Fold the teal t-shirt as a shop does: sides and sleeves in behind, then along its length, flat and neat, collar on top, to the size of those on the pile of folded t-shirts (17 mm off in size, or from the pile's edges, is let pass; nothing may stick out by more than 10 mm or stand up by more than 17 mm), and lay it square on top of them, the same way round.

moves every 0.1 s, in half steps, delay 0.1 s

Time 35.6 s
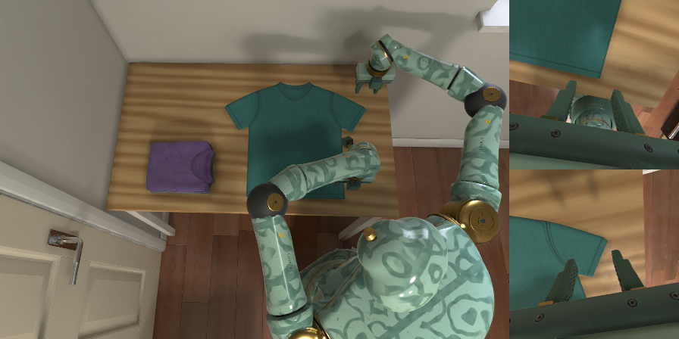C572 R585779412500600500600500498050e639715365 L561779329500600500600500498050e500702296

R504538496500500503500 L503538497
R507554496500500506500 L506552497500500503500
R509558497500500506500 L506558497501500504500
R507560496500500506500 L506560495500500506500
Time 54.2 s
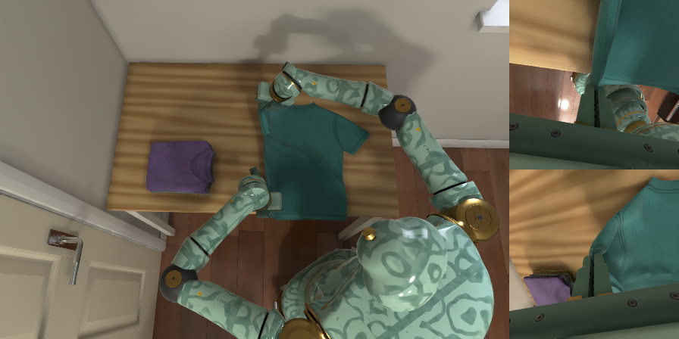C572 R495773394461591513592540497003e586721361 L503793311522598500598478497003e448732254

R473522501504500504500 L475522499500500503500
R480516499 L483516499
R490508498 L492508500
hold
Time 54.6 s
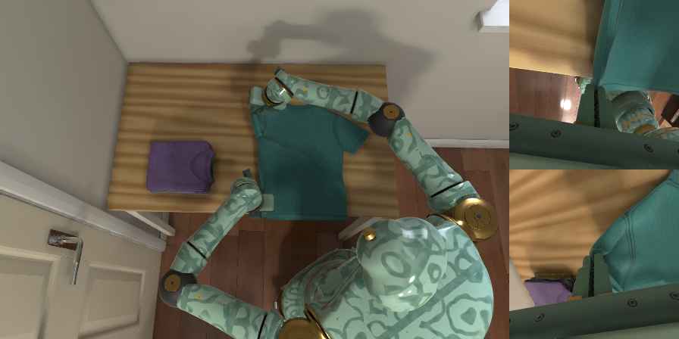C572 R490777394459590515591542498003e579724358 L498797311521598499598479497003e447735252

hold
hold
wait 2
R508496500499500501500 L503498500500500503500
R518492499 L506498500500500506500
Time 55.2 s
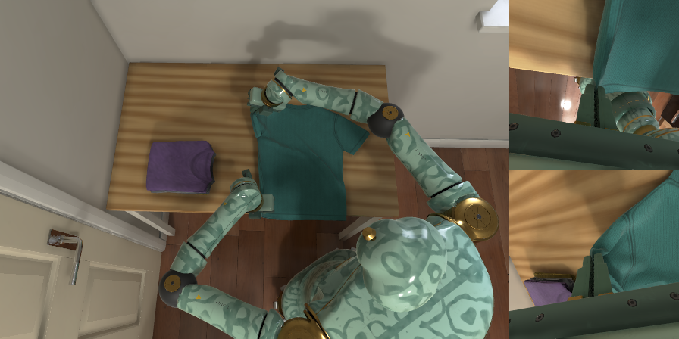C572 R490777394459590515591542498003e579725357 L498797311521598500598479497003e447735252

R528490498497500500500 L510496499501500510500
R534492498496498498500 L511496498501500513500
R538494497496498498500 L511498498500500514500
R541494497496498498500 L513498499500500514500
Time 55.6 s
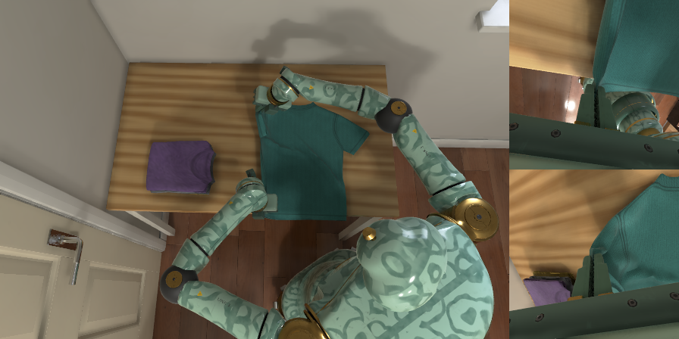C572 R495776394459590513591542498003e585724361 L500797311515599500599485497003e448733254

R542494499496498498500 L514498500501500513500
R544496500496498498500 L513498499501500513500
R545500499496498498500 L513498499500500514500
R545504499496498498500 L514500498501500516500
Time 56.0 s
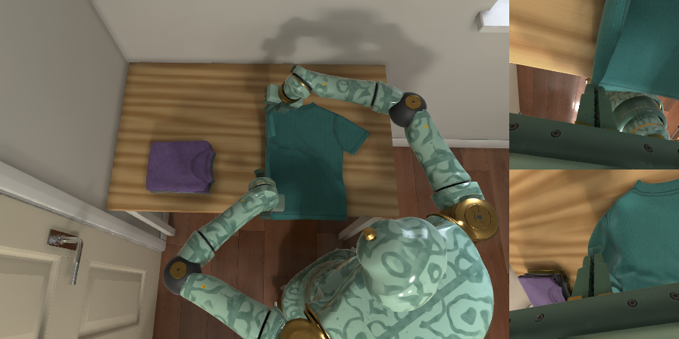C572 R504775394459591510591541498003e594723364 L502797311505600500600495497003e450731259

R548508499496498498500 L517504498501500516500
R551512496497498497500 L517504498500500514500
R551516496496500496500 L516506499500500514500
R550520497496500496500 L514506500501500516500
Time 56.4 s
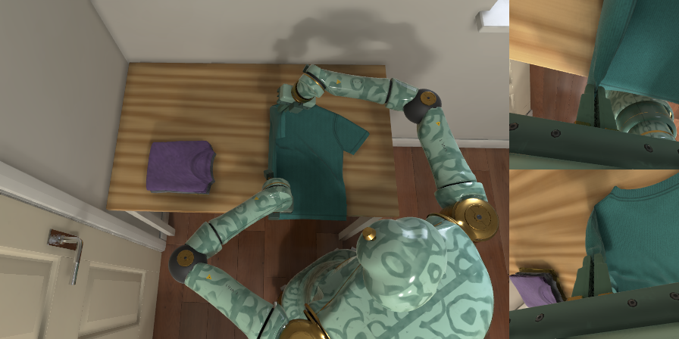C572 R514777393460591507592540498003e605723367 L505798311494600500600506497003e454729266

R545522499496498498500 L514506500501500516500
R542522499496498498500 L514506498501500513500
R537524498 L513506499500500511500
R534530498497500497500 L510508499500500511500
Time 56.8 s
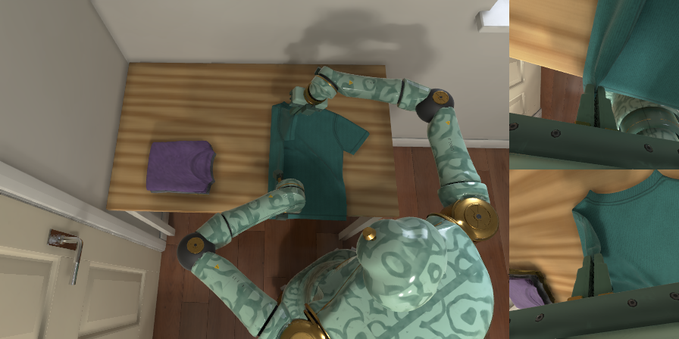C572 R524782393462592504592538498003e613725368 L508799311483599501599517497003e458727273

R531538498497498497500 L510510499501500513500
R531542498497498497500 L510512499501500513500
R528544498 L510510499500500511500
R528548498499500496500 L509510497501500510500
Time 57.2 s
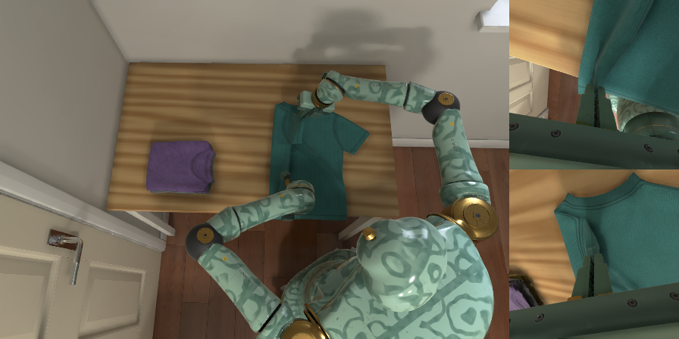C572 R531790393464593502593537498003e618729368 L510801311475597501597525498003e463726278

R526546498 L507512499501500510500
R521542499499500499500 L507512499500500508500
R516534499 L507508499500500506500e515510510
R510526499499500499500 L504506499500500506500
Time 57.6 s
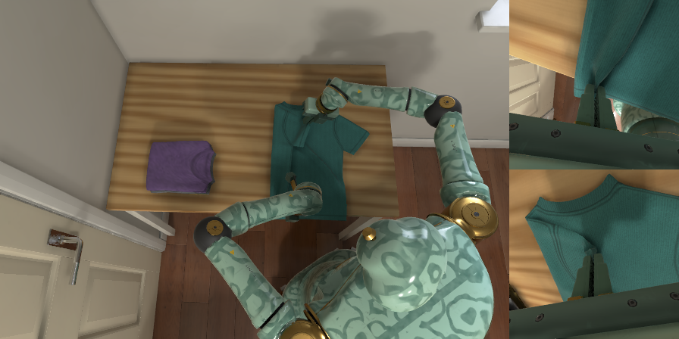C572 R536800393465594501594535498003e621733367 L512804311468595501595532498003e468726282

R506514497
hold
hold
hold
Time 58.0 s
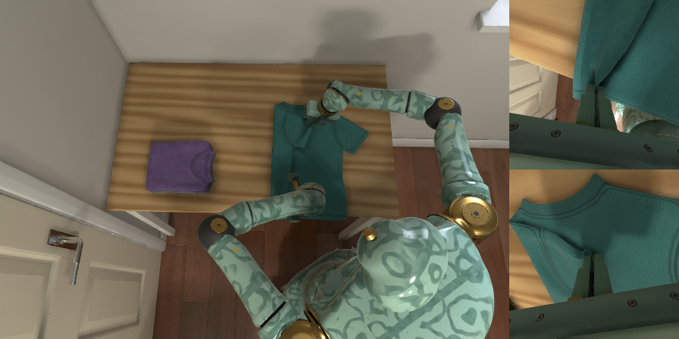C572 R538803393466594501594534498003e622735367 L512805311466594501594534498003e470728283

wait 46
R504496499500500500510 L504498499500500500510
R507496499500500500515 L509496497500500500515
R510494499 L510494499
R510494499500500500509 L510494499500500500509
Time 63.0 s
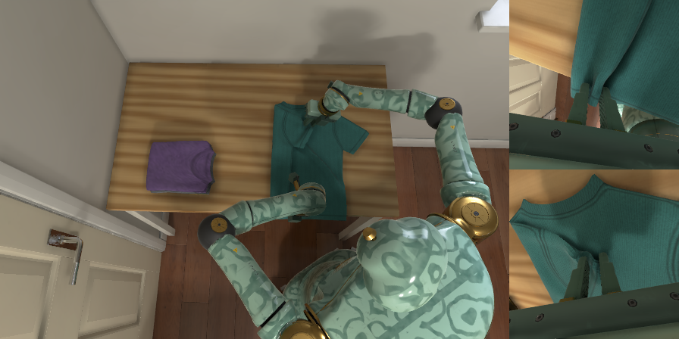C572 R538803393466594501594534497018e623735367 L513805310466594501594534498018e470727284

R510494499 L510494499
R510494499500500500509 L511494498500500500509
R511494500 L511496498
R511494498500500500509 L510496499500500500509
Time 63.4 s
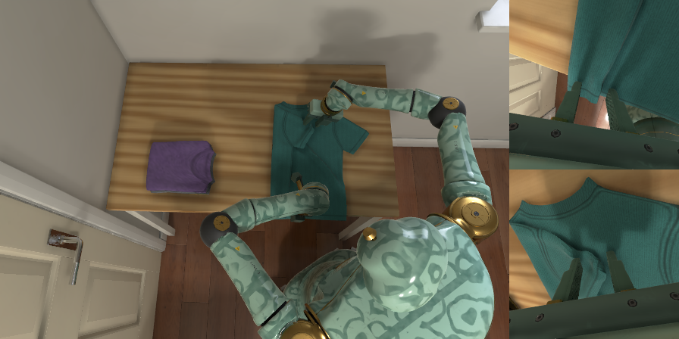C572 R540802393466594501594534497036e625734367 L515803310466594501594534498036e471726285

R511494498 L510494499
R510494499 L511492500
R513488499 L514486500500500497500
R517480498500500497503 L516480499502500496503
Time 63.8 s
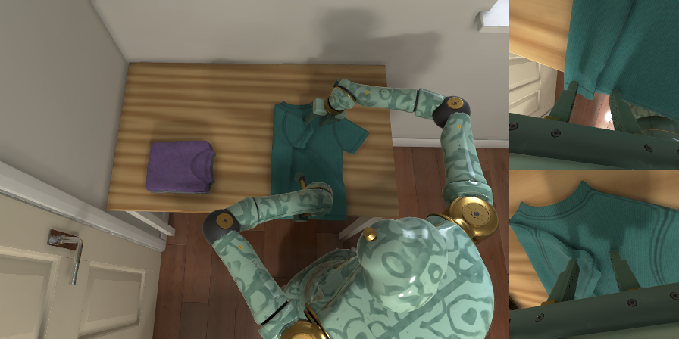C572 R542801393466594501594534497045e627733367 L517802310466594501594534498045e473725286

R519474496500500494500 L517476501500500494500
R519474496500500494500 L518474499
R517476498500500494500 L518474499499500496500
R517476498 L517476501500500494500
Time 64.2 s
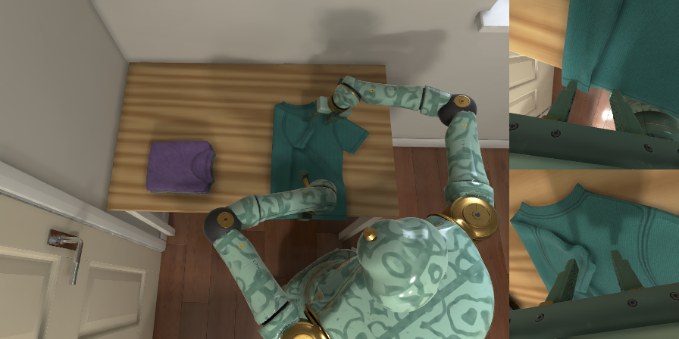C572 R546796392468595501595532497048e630730367 L521798310469595501595531498048e474722287

R511484498500500497500 L511486500
R504494499499500499503 L503496500500500500503
hold
hold
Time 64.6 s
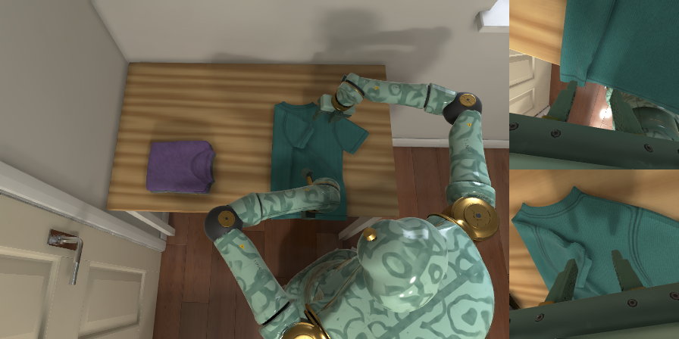C572 R549793392470596501595530497051e631728367 L523795311471596501596529498050e475720287

hold
hold
R516494496500500497500 L517494501500500497500
R533490494500500494500 L535488503500500494500
R548486493500500492500 L552484503500500492500e522502515
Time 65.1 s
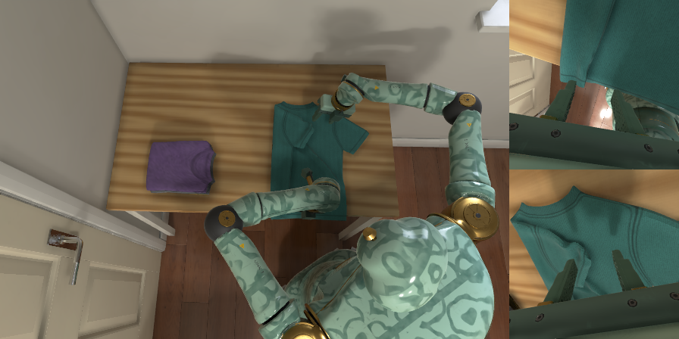C572 R549793392471596500596529497051e632728367 L524795311471596501596529498051e475720288

R554486493500498489500 L559484505499500490500
R558486492500498489500 L562486505499500490500
R560486491499500490500 L563486506500500489500
R558488489499500490500 L564488503500500489500
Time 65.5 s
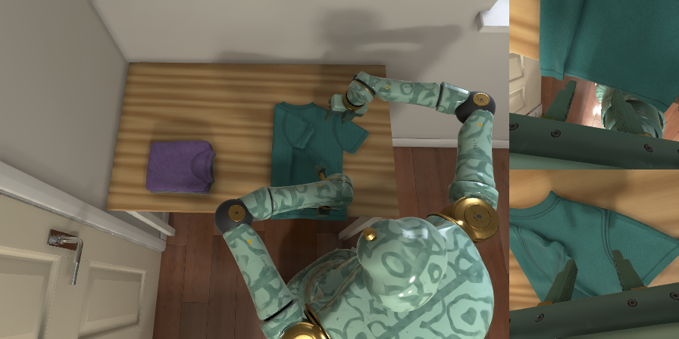C572 R561790390478598501598522498051e640725365 L536791312478597500597522498051e482719292

R554494490499500490500 L558492503500500489500
R550500492499500490500 L552498503500500489500
R547502492499500490500 L549502503500500492500e527520511
R547504492499500490500 L548506502500500492500
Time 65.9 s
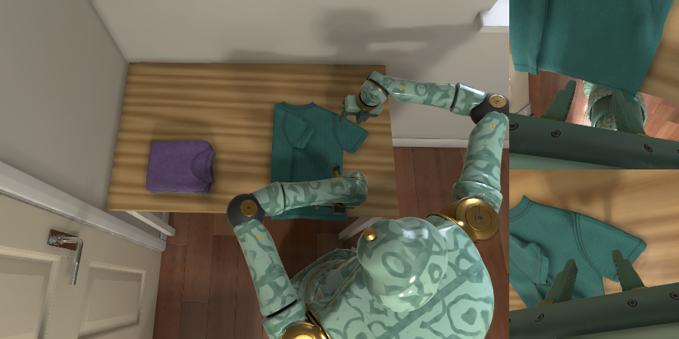C572 R572789389485599500599515498051e647723363 L548790313485599500599515498051e488720295

R547508492500500492500 L547508503500500492500
R544510492500500492500 L544510503500500492500
R540510493500500492500 L540510501500500492500
R530510494500500494500 L531510501
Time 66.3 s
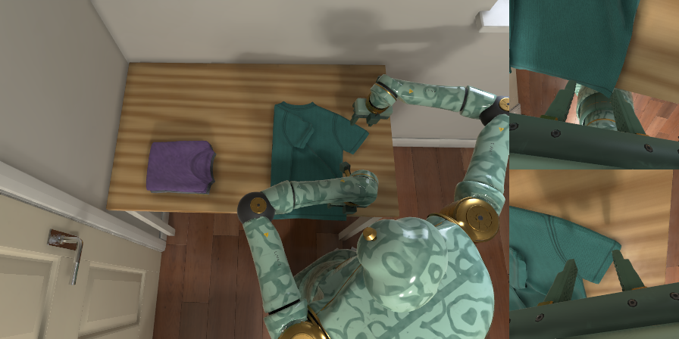C572 R582791387491600500600509498051e653722360 L558792314491600500600509498051e494724297

R523508495499500496500 L523508501500500494500
L514504500
hold
hold
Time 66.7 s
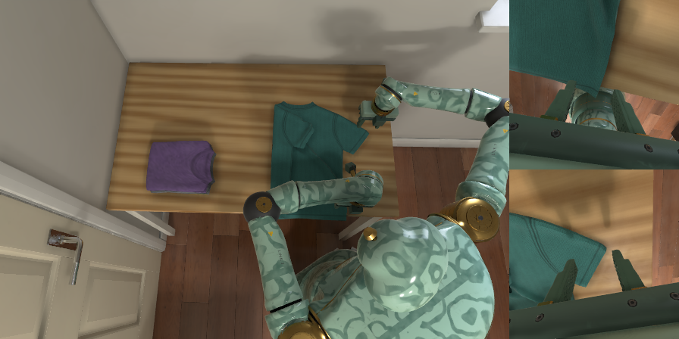C572 R587792386494600500600506498051e655722359 L564793314495600500600505498051e497727298

hold
R469500502501500501500
R435500504501500504500
R408498504501500507500
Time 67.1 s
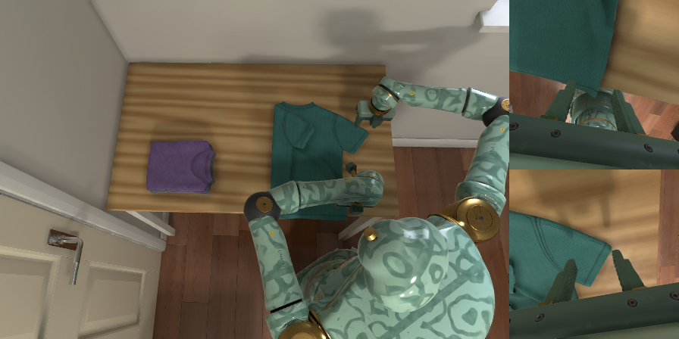C572 R583793386494600500600506498051e654722360 L564793314495600500600505498051e497727298

R395498505500500508500
R388500503501500510500
R385500506501500510500
R392498505501500510500
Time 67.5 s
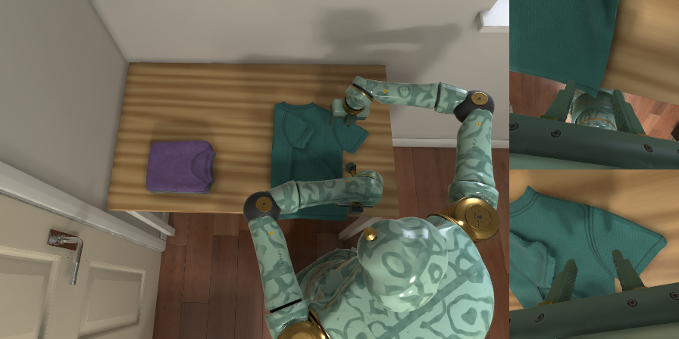C572 R560793388488599500599512498051e637724366 L564793314495600500600505498051e497727298

R402500504501500510500
R416502504501500510500
R425504505501500510500
R429508503501500510500
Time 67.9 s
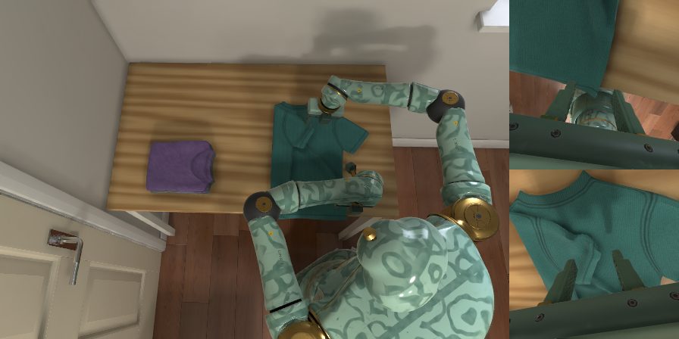C572 R540793389482598500598518498051e620727368 L564793314495600500600505498051e497727298

R432512503501500507500
R439516502501500507500
R449518501501500507500
R463518502
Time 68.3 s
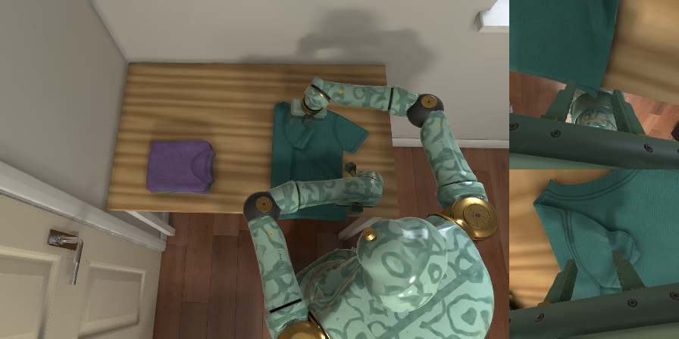C572 R526796389476597500597524498051e608730367 L564793314495600500600505498051e497727298

R476516501501500504500
R490516501
R501516501
R508516500
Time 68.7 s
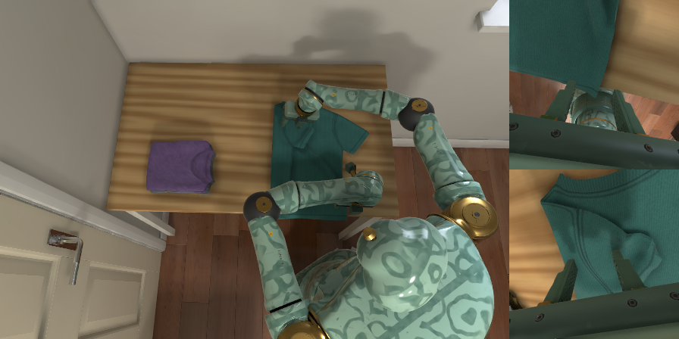C572 R522800390474597500597526498051e603733366 L564793314495600500600505498051e497727298

R511512500
R514506498
R517502498
R519500496
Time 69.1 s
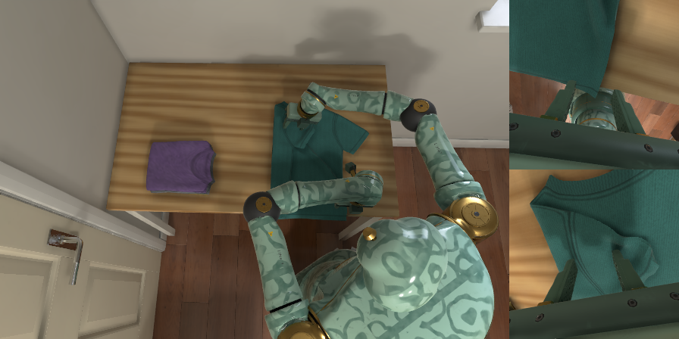C572 R524802390474597501597526498051e605735366 L564793314495600500600505498051e497727298

R521500496
R524498497
R528498495
R530500494
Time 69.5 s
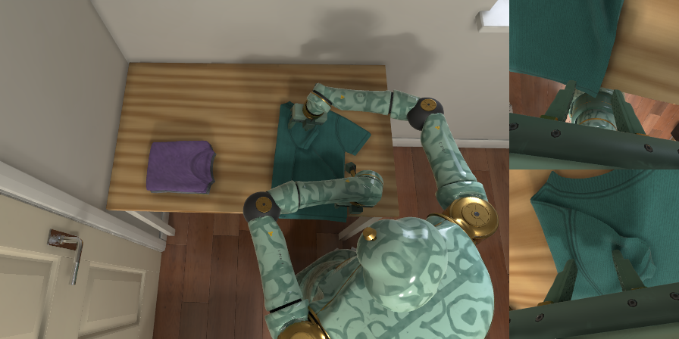C572 R529802389474597501597526498051e610734367 L564793314495600500600505498051e497727298

R530500494
R531500495
R534500495
R534500495
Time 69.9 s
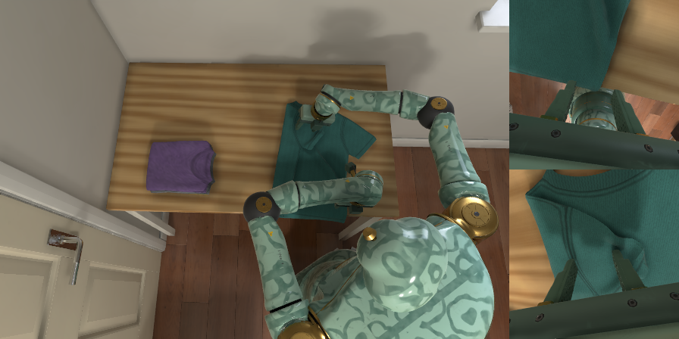C572 R536803388474597501597526498051e617734367 L564793314495600500600505498051e497727298

R534498495
R534494495499500499500
R537490496499502496500
R540484496499500493500
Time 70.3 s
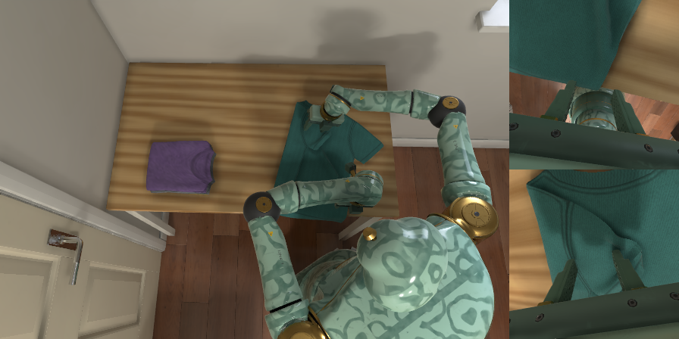C572 R543802388475597500597525498051e624733367 L564793314495600500600505498051e497727298

R541478494500500492500
R544480494499500490500
R547484497499500490500
R552492497499500490500
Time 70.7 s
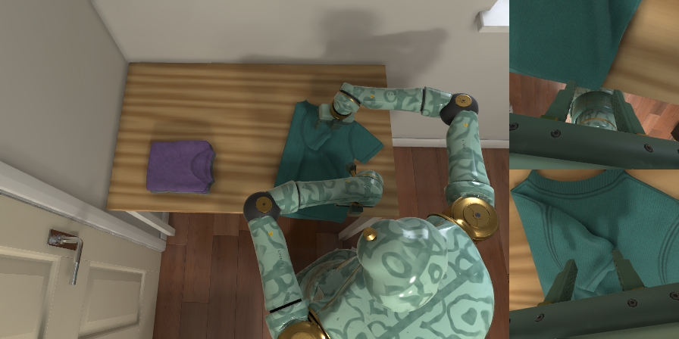C572 R552798387481598500598519498051e630730367 L564793314495600500600505498051e497727298

R557496496500500492500
R565498496500500492500
R571498497500500492500
R572498495500500492500
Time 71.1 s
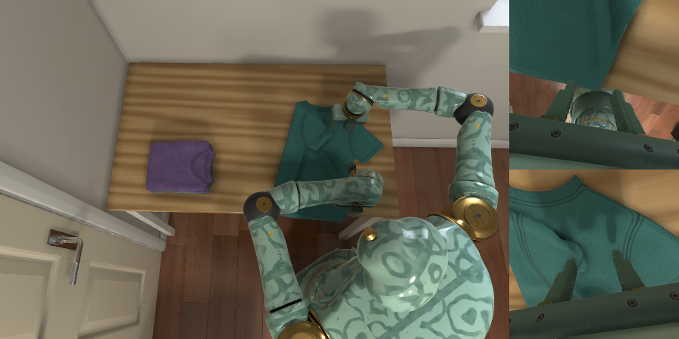C572 R565798386487599501599513498051e639727366 L564793314495600500600505498051e497727298

R571498497499500493500
R568500497499500493500
R562500496499500493500
R552498497500500494500
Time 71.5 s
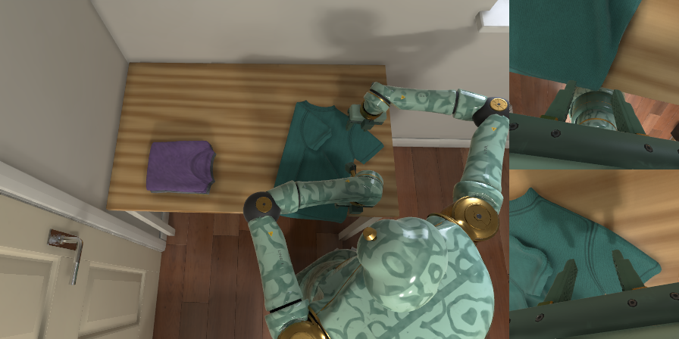C572 R580798386492600500600508498051e650725362 L564793314495600500600505498051e497727298

R538498497499500496500
R521500499
R507500499
hold
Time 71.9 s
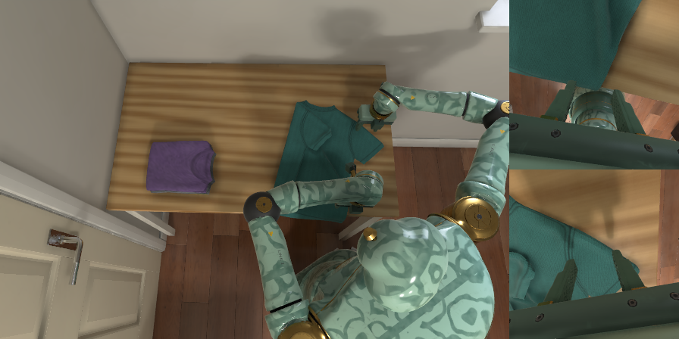C572 R587797386494600500600506498051e655725359 L564793314495600500600505498051e497727298

R499498499501500499500
hold
hold
R474500502500502500500 L484502504500502500500
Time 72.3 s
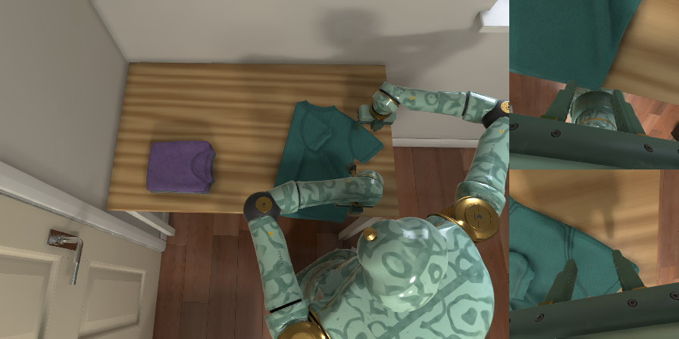C572 R587797385495600500600505498051e655725359 L564793314495600500600505498051e497727298

R449500504499504499500 L469502507500506500500
R428500505500506497500 L456504508500508497500
R418498506500508497500 L450506511500508497500
R411498507500510497500 L447508511500508497500e451522477
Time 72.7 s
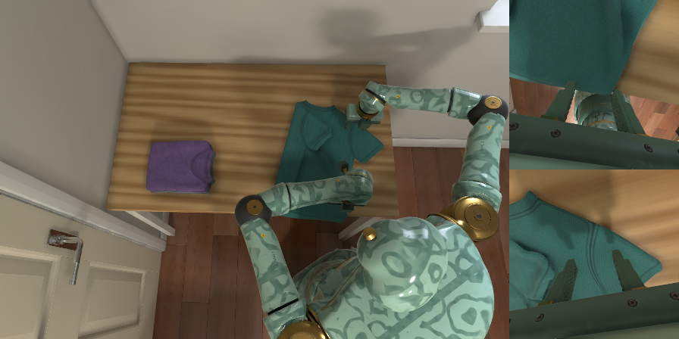C572 R575798386496600500600504494051e646725363 L557794316496600500600504493051e492728296

R408498507500510497500 L446510512500508497500
R406498505500510497500 L444512511500510497500
R412498506501510499500 L446510512500510497500
R421500506501508499500 L453510511500508497500
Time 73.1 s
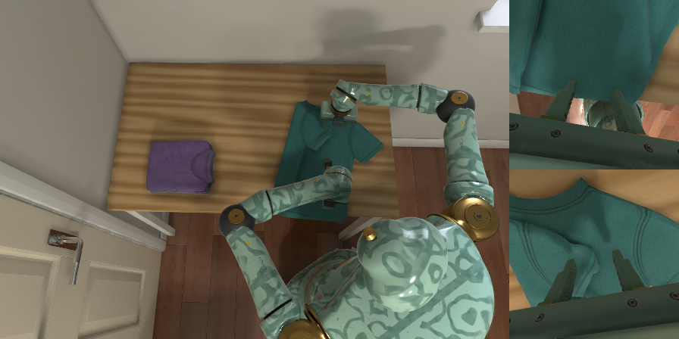C572 R556797388499600499599501486051e626726368 L545797319499600500599501486051e482732291

R431500505501508499500 L457512510499508499500
R445498502501506499500 L466512507500508500500
R459498503500504500500 L476512506
R474502502501504501500 L484512504500504500500
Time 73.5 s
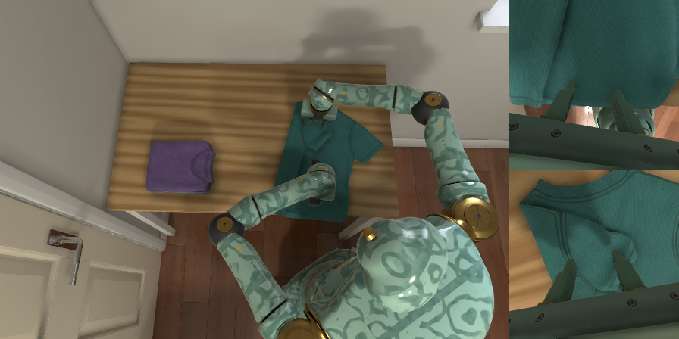C572 R542797389500600500598500481051e610727368 L537799321500600500598500481051e475735286

R486508502501504501500 L489516502
R490514501500504500500 L491518503500504500500
R492518500 L493518501
R493522498500502500500 L494518500500502500500
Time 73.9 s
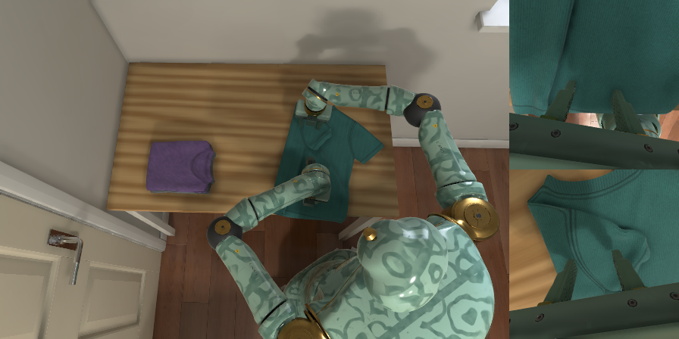C572 R538800389500600499598500478051e605729367 L534803322500600500598500478051e474738284

R494522500 L496518501500502500500
R496520501501502501500 L499516501
R497514500 L499512501
R499508499 L500506500500500500497
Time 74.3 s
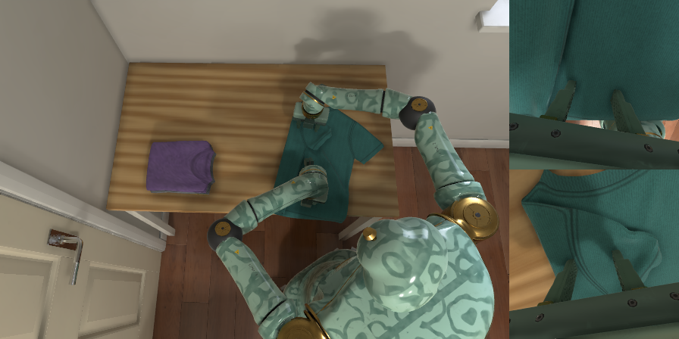C572 R537805390500600500597500477051e603732366 L533807322500600500597500477051e474741283

R500502500500500500497
hold
R501502499500500500490
hold
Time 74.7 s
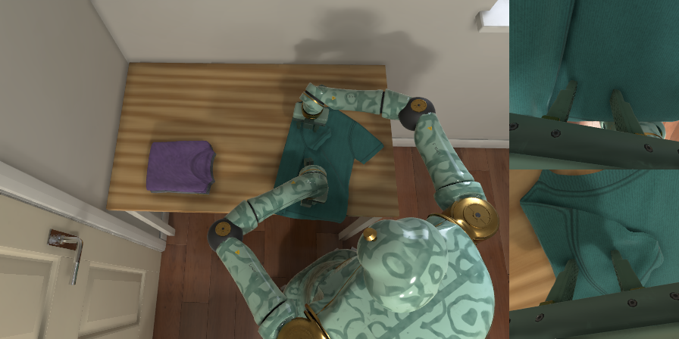C572 R537805390500600500597500477040e603732366 L533807322500600500597500477048e474741283

R501500499500500500510
hold
hold
R500502500
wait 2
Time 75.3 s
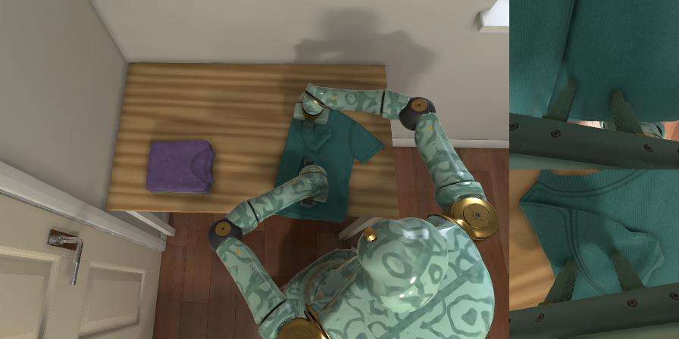C572 R537805389499600500597501477050e603732366 L533807322500600500597500477048e474741283

R496500501500498500500
R491500503500496500500 L500502500500498500500
R486500505500494500500 L500502500500494500500
R483500505500494500500 L499502501500492500500
R480500505500492500500 L499502501500492500500
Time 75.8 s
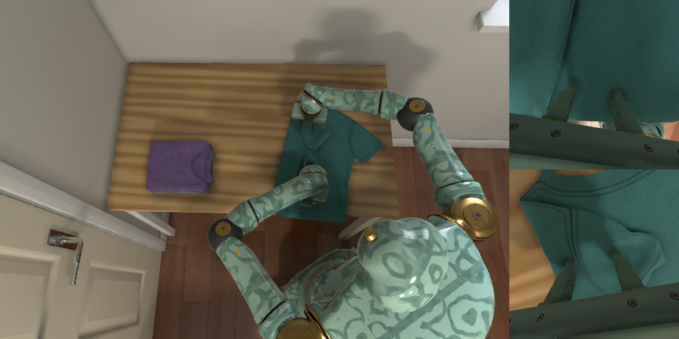C572 R535805390500600500598500480050e601732365 L533807322500600500598500479048e474741283

R479500504500492500500 L499502501500492500503
R480500505500492500500 L499502501500492500503
R480500505500492500500 L499502501500492500500
R480500505501492501500 L499502501500492500497
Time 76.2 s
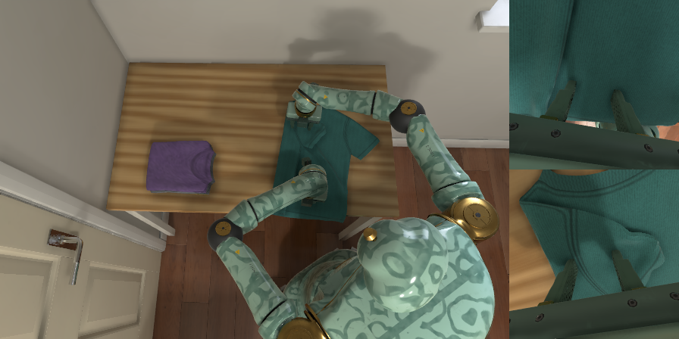C572 R531805391500600499599500485050e596732364 L533807323500600500599500485051e474741284

R479500504501492501500 L499502501500492500500
R479500504500492500500 L499502501500492500500
R479500504501492499500 L499502501500490500500e499508499
R479500504503492500500 L496502501500490500500
